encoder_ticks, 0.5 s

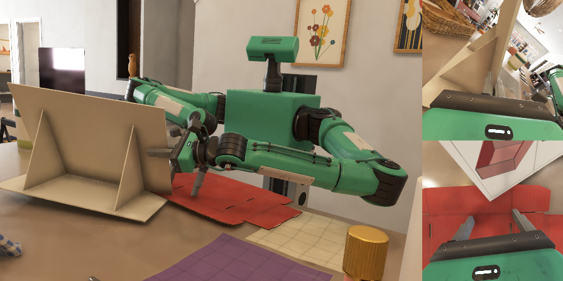R joints 102 11 -100 102 -107 77 -95, 575 77 939, 43 8 -90, 17 -99 0, 90. L joints 74 49 -70 99 126 -24 -17, 694 99 1070, 43 -89 -13, -77 -44 47, 3. Torso joints 550. Base. Camera 1220 814 1286, -70 -68 -20, -70 71 6
3205,2171,912,3212,836,2920,970,90,2896,2605,1251,3174,3485,1778,1857,3,550,0,0,2048

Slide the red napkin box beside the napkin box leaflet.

3205,2170,911,3211,836,2921,970,90,2891,2604,1256,3174,3486,1778,1848,0,550,0,0,2048
